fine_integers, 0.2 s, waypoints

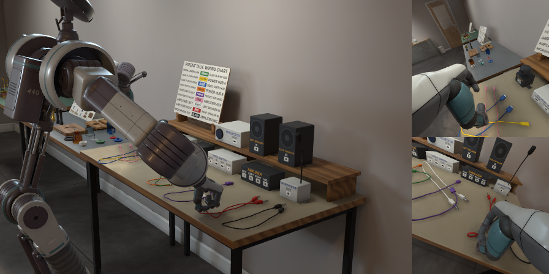R 447 -311 819, 1 20 -98, 100 -4 0, 0, tips 24 50 134, 28 65 137, 9 56 79. L 572 511 1036, 25 0 -97, 0 -100 0, 20, tips 24 -30 134, 25 -87 135, 8 -54 93. Base. Camera -589 -1731 1571, 57 78 -26, 81 -59 0
44676,-31106,81925,-21625,-20677,-2173,0,2413,4965,13423,2757,6495,13673,883,5592,7874,57250,51149,103564,31144,-34,3933,1996,2417,-3010,13369,2514,-8658,13502,841,-5432,9299,0,0,0

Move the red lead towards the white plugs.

44040,-31136,81425,-21639,-20683,-2189,0,2613,6465,12523,3118,4993,12676,885,5590,7796,57233,51128,103589,31150,-30,3933,1999,2421,-3007,13374,2542,-8676,13511,842,-5457,9289,-8,3,0
